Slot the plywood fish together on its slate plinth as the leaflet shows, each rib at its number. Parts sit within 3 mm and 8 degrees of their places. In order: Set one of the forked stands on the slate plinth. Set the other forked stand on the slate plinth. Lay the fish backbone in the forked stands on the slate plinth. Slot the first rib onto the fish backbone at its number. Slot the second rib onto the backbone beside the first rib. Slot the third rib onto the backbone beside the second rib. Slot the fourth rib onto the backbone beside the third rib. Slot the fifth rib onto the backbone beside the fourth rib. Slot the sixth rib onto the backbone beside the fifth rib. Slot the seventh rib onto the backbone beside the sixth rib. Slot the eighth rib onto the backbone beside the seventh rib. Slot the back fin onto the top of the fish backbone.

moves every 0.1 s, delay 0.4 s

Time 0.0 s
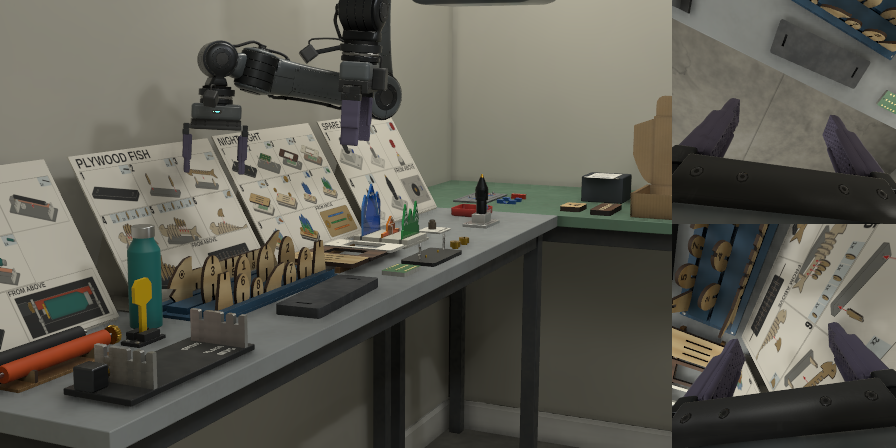C509 R440554785495600493402494484094e519519833 L508533712494600500521501598094e577430699

hold
B500501499
B500504495
B500507489
B500511483
B500515478
B501519473
B501523467
B501526462
B501529458
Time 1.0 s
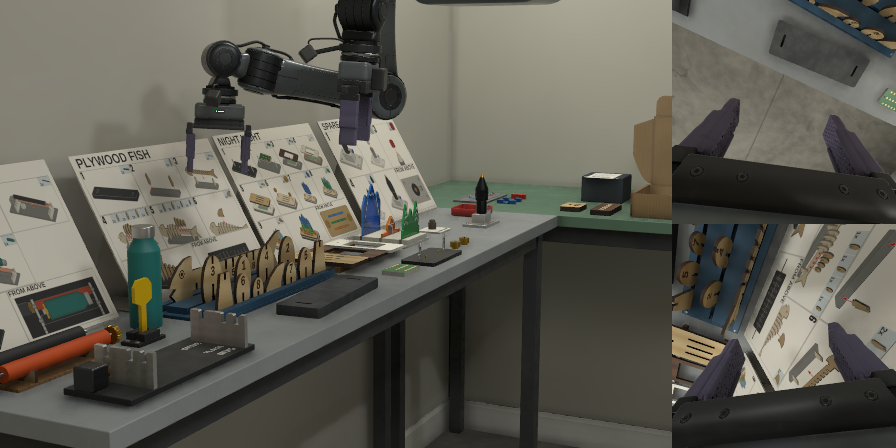C509 R442554788495600493401494487094e523519833 L508533713494600501524501597094e576430697

B501532453
B502535448
B502538444
B502540440
B503543436
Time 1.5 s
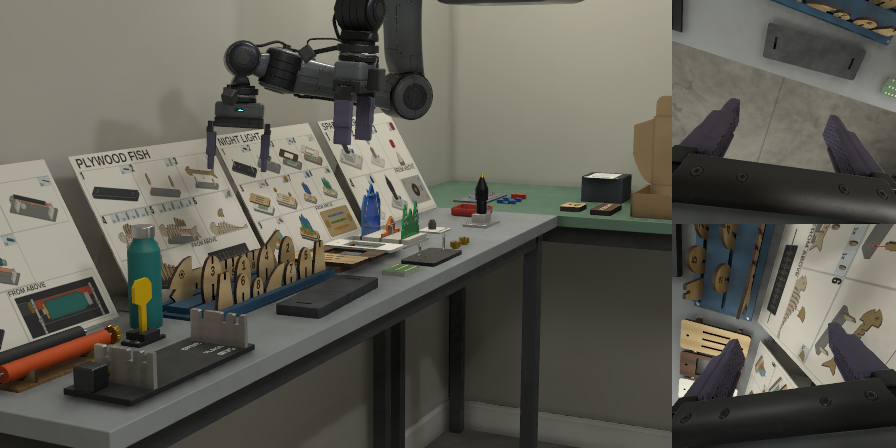C509 R452554798494600494400494500094e538519832 L507533715494600501536501593094e573430691

B503546433
B503548430
B504550426
B504552423
B504553421
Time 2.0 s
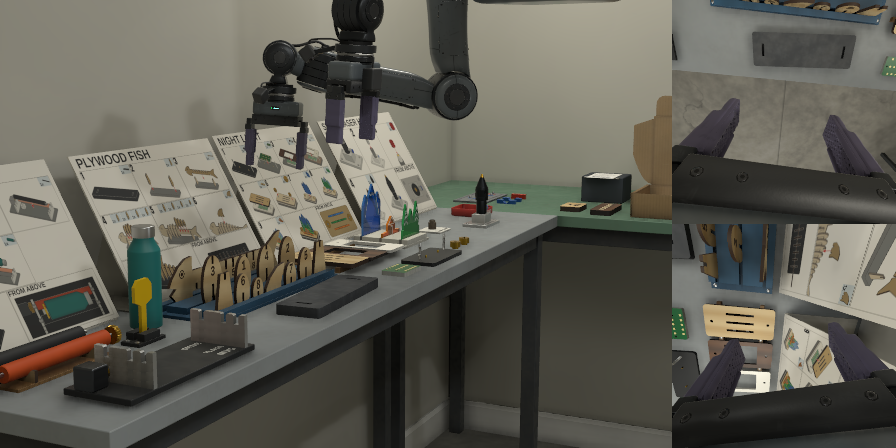C509 R471554813493600495403494521094e562519828 L506533720494600503556501583094e565430682

B504554420
B504556418
B504557417
B505557416
B505557415
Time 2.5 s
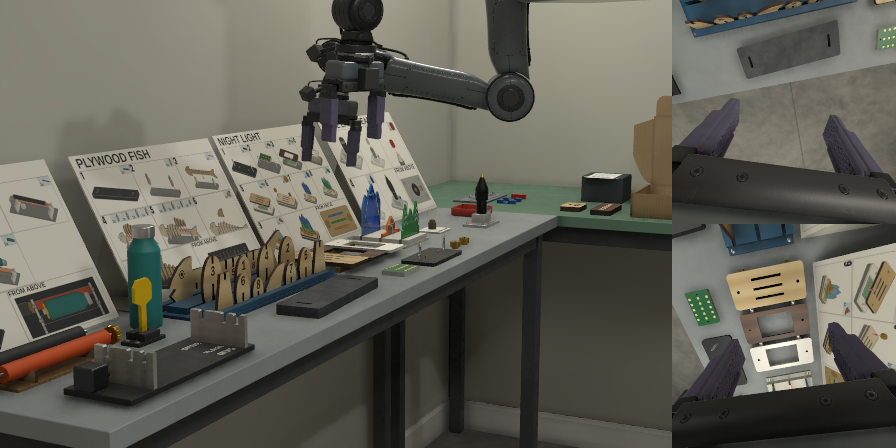C509 R499554826491600497413494548094e591519814 L507533726495600504577501564094e553430673

B505558414
B504558415
B504557416
B505557416
B505556417
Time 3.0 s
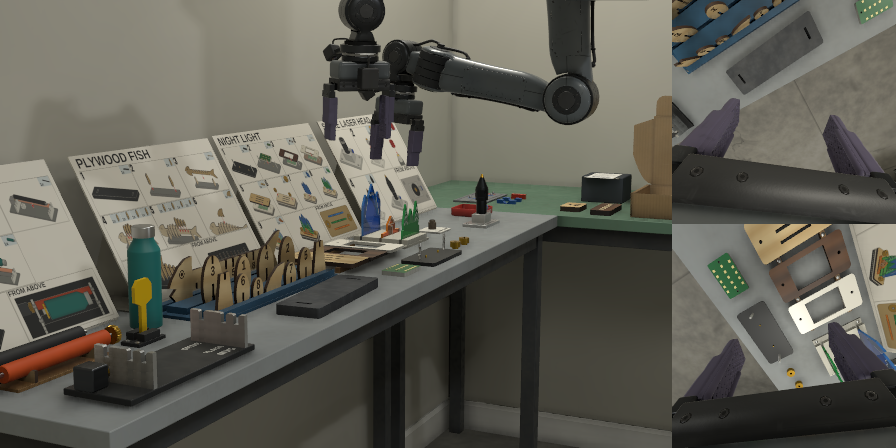C509 R534554830491600500432494573094e617519789 L510533733497600505593501536094e537430668

B504555419
B504553421
B504552423
B504550426
B503549429
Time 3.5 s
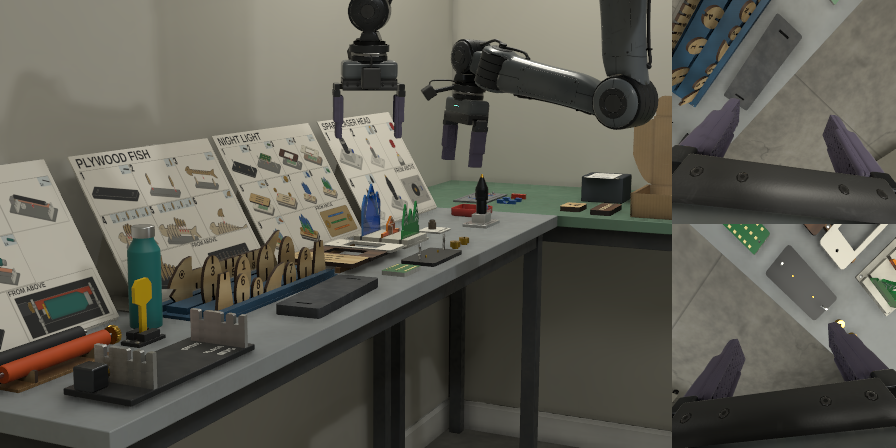C509 R568554822491600503459494591094e634519758 L515533738499600506600501504094e519430668

B503546432
B503544435
B502541439
B502539443
B502536447
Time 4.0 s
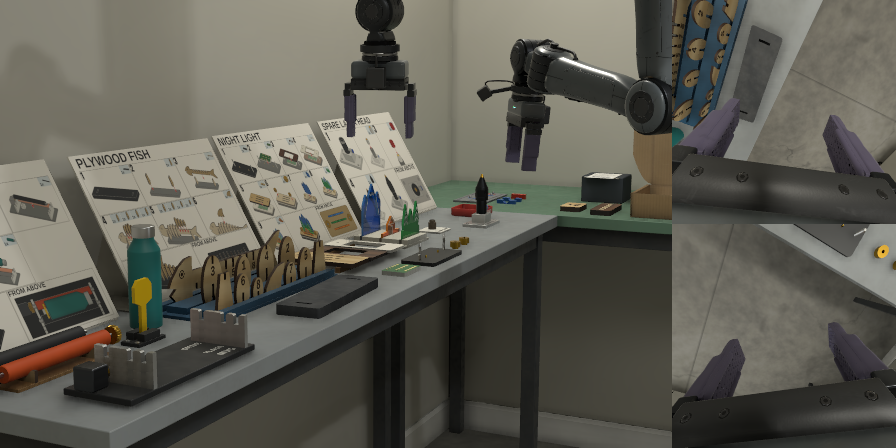C509 R595554806493600505487494599094e640519726 L520533741501600506597501476094e505430673

B501533451
B501529456
B501526461
B501523467
B501520472
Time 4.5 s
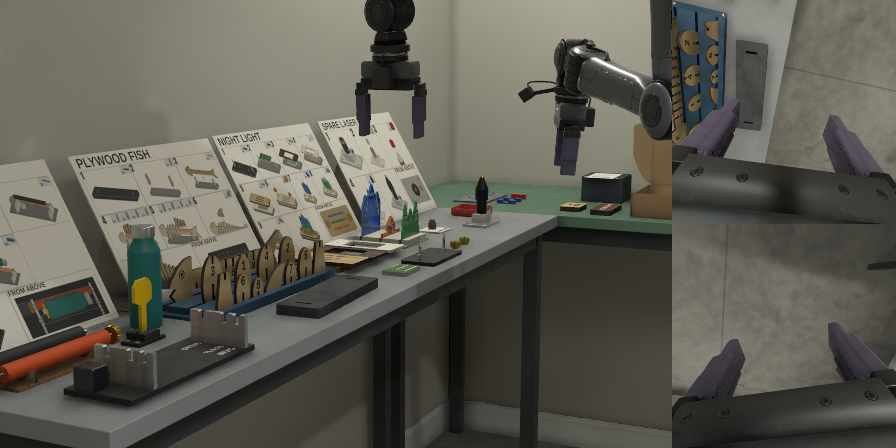C509 R613554789494600507510494599094e638519700 L525533743502600506589501454094e494430680

B500516477
B500512481
B500508487
B500505493
hold
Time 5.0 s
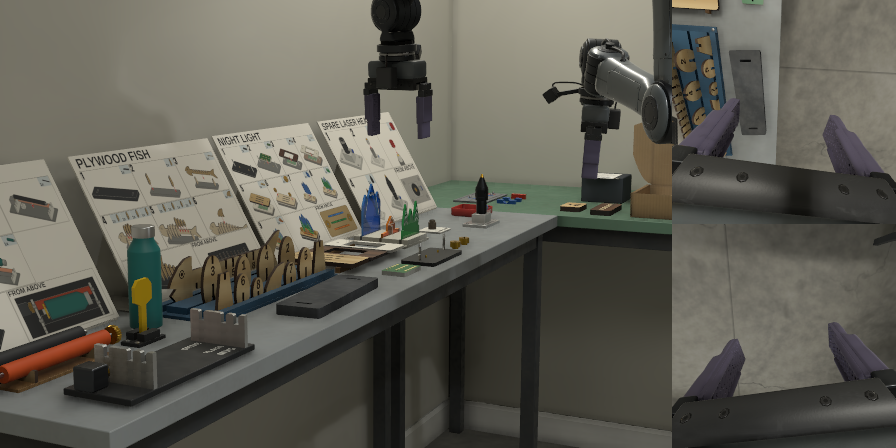C509 R622554776495600508524494597094e634519685 L528533743503600506581501442094e489430685

hold
hold
L493497508502499498460
L485493517505498497460
L476488526508497495460
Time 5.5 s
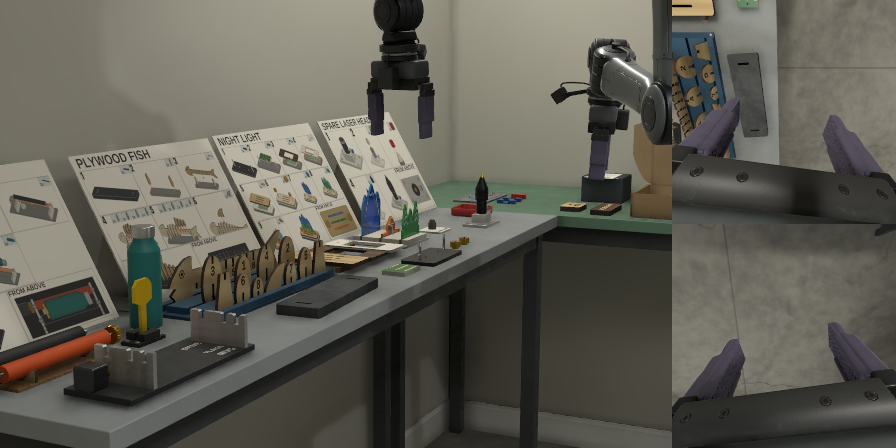C509 R624554772496600508528494596094e633519680 L529533743503600505579501438094e487430686

L471485533510496493500
L467483536511495492500
L467483536511495492460
L468484536511495492460
L468484537511495492465
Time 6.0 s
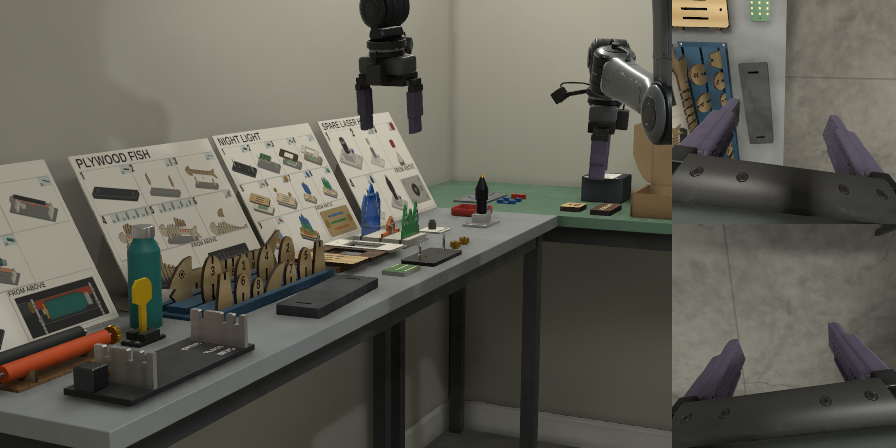C509 R624554772496600508528494596094e633519680 L523530749507599513581502441094e483429684

L467483537512496492500
L468483535511496493500
L473487527509496494500
L482490520507497496500
L490495510
